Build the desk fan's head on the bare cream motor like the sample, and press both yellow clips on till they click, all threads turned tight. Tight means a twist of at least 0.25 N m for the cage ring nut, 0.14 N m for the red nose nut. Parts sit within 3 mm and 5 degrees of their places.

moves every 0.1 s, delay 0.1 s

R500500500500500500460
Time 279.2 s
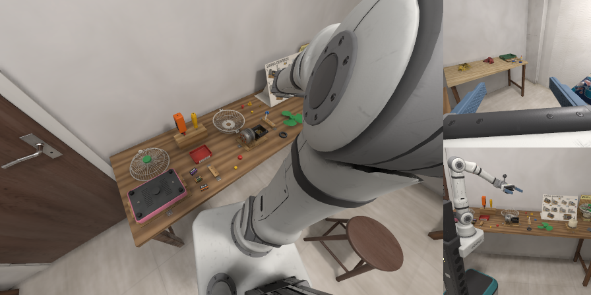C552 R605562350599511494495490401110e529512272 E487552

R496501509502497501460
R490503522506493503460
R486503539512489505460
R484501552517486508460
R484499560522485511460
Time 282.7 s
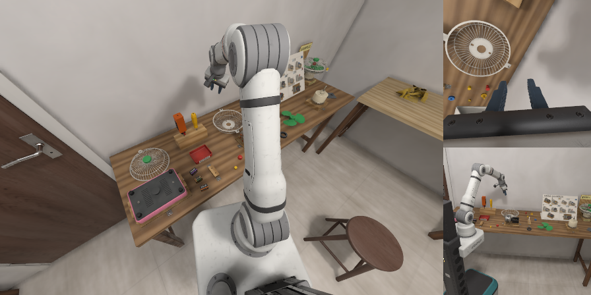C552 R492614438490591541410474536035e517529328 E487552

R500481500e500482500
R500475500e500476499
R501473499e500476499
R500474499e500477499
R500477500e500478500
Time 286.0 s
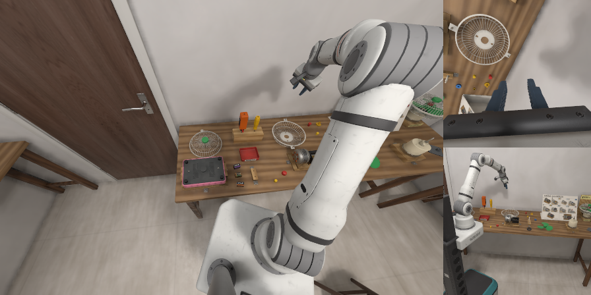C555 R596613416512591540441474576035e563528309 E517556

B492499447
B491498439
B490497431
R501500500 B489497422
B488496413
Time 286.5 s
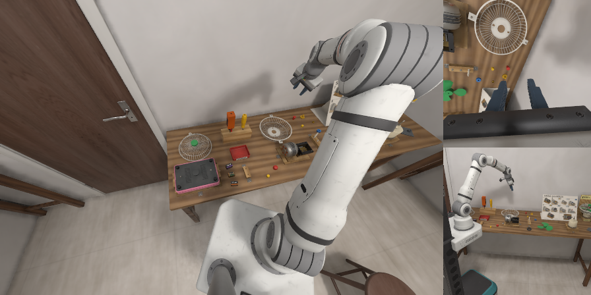C555 R596613416512591540441474577035e562528309 E517556

R501499499 B487495404
B487494396
B486494388
R500500500 B486492379
R501500500 B486491373
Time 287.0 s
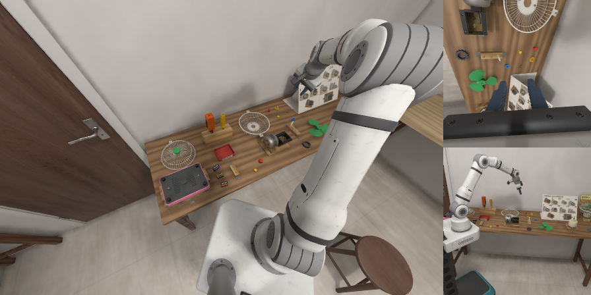C555 R597613415513591540441474577035e562528309 E517556

B485490367
R500500499 B484489360
R500500499 B484487359
B483486355
B483484350
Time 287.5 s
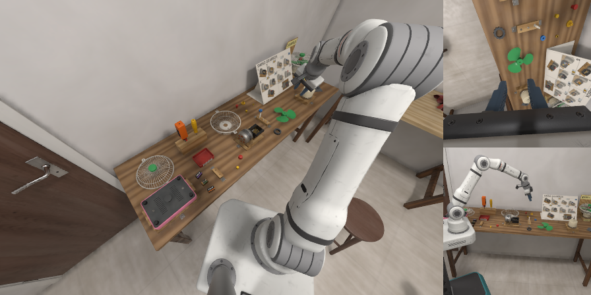C555 R597613415512591540441474577035e562528309 E517556

R500499499 B484482351
B484480353
B481480354
B481477354
B482473360
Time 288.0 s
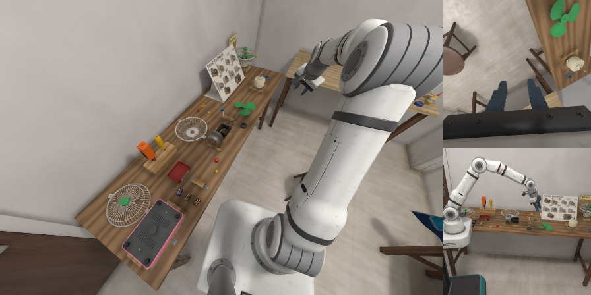C555 R597613415513591540441474577035e563528309 E517556

B482472358
B481472355
B483468363
R501501501 B483465369
B483465368
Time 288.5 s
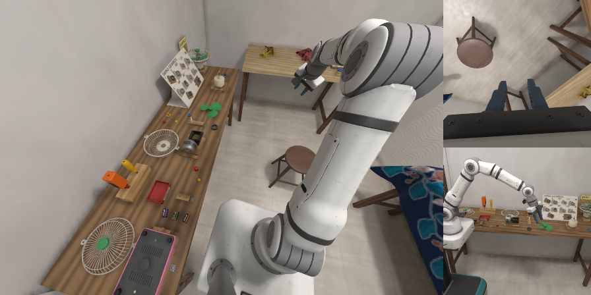C555 R597613415512591540441474577035e562528309 E517556

B486462374
B489459383
B490459385
R498499500 B493458391
B496456401
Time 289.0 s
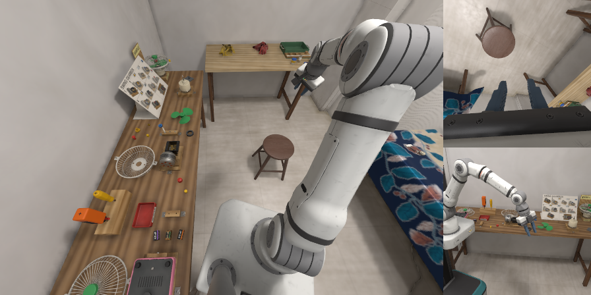C555 R597613415512591540441474577035e563528309 E517556

B498455409
R499501500 B498456419
B500454434
R499500501 B501452452
B501452463
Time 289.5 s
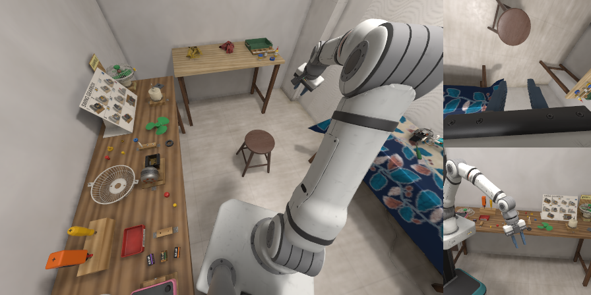C555 R597613415512591540441474577035e562528308 E517556

B502451476
R498500500
hold
hold
hold
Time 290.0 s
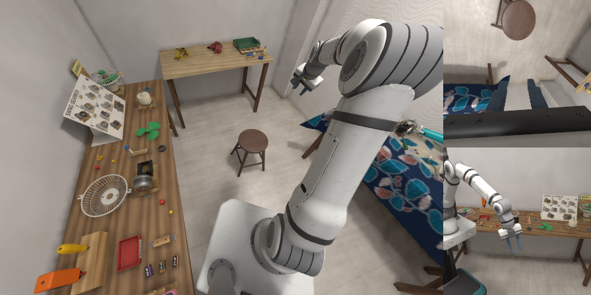C556 R596614415512591540441474577035e563528308 E517556

hold
hold
R499500500
hold
hold
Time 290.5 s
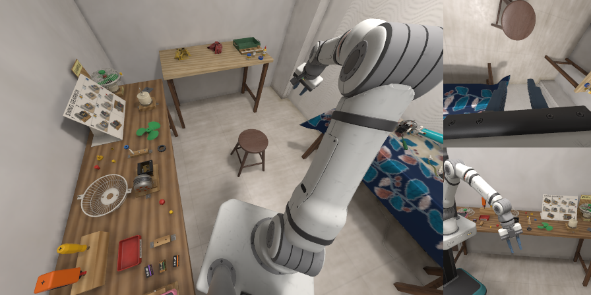C555 R596613416512591540441474577035e563528308 E517556

B500500500
B502500502
B507500509
B514500521
B521500535
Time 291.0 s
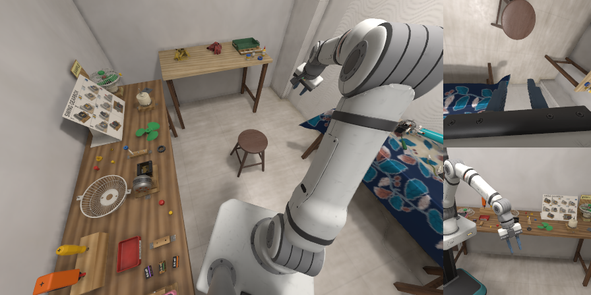C555 R596613416512591541441474577035e563528308 E517556

R499501501 B527501550
R498500501 B533503565
B538504578
B543506586
R499500500 B547508592
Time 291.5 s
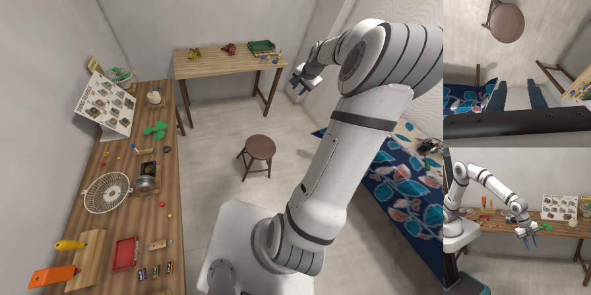C555 R595613416512591540441474577035e564528306 E517556

B551511595
B552513592
B551514589
R501498498 B552517578
B551521567
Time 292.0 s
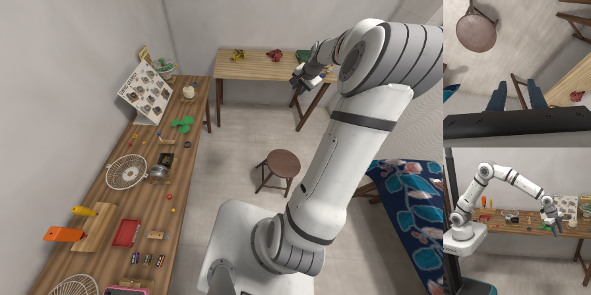C555 R595613416512591540441474577035e563528306 E517556

B547521564
B542523560
R501498498 B538526547
R500501501 B532528539
B527529534
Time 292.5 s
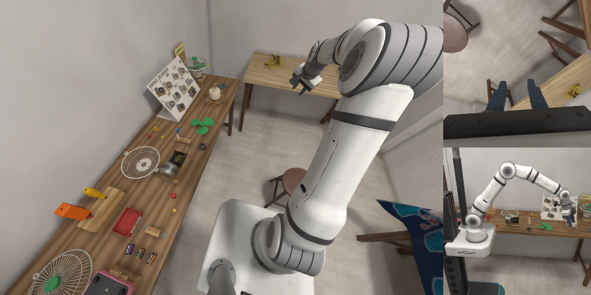C556 R595614416513591540441474577035e563528305 E517556

B521531523
R500500500 B515533513
R500500499 B508534503
hold
R501499498
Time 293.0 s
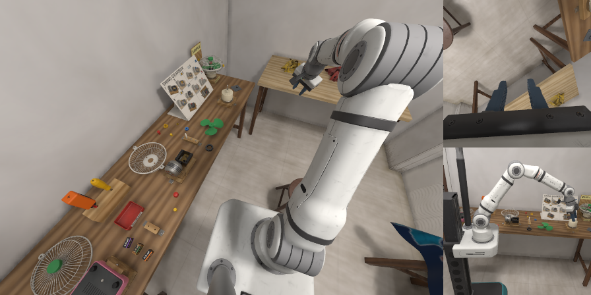C556 R595613416513591540441474577035e563528308 E517556

R501499499
hold
hold
R500500500
hold
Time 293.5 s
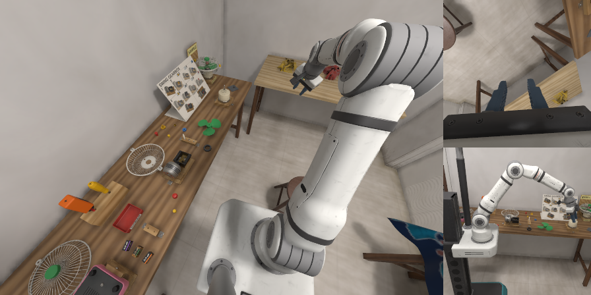C555 R596613416512591540441474577035e563528308 E517556

hold
B500500502
B501500511
B505500524
R500500501 B508501540
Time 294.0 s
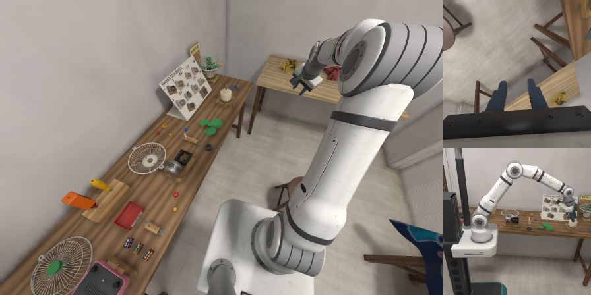C555 R596613416512591541441474576035e563528309 E517556

B508501557
R498499499 B509502573
R498498499 B510504583
R498501502 B510505590
R499501501 B510506594
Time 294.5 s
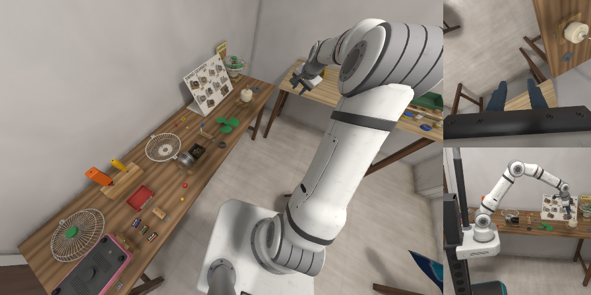C556 R595613416512591540441474577035e564528307 E517556

B511509590
B511512578
B508512565
B507515552
R501499499 B506518530
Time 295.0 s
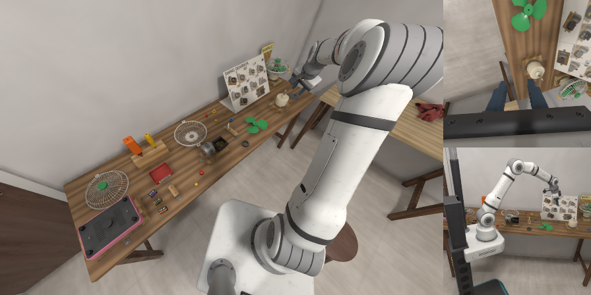C555 R595613416512591540441474577035e563528308 E517556

R502501501 B504519516
hold
R502499498
R500500499
hold
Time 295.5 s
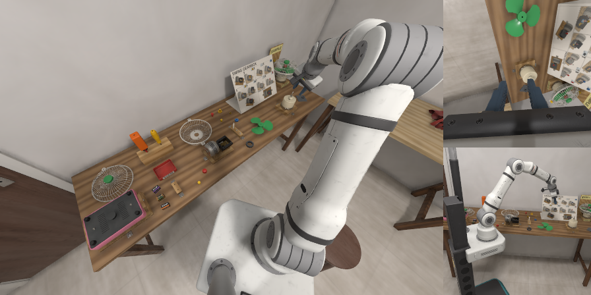C555 R596613416513591540441474577035e563528308 E517556

hold
hold
B500500500
B503500502
B511500507
B520500512
